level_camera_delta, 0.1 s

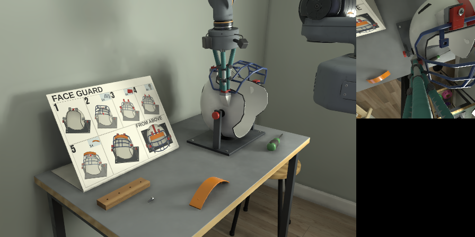R 165 224 1040, 9 99 9, 21 -11 97, 8. Camera 472, 0 31 95, 100 0 0

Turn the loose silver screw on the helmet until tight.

R499500501504553506492
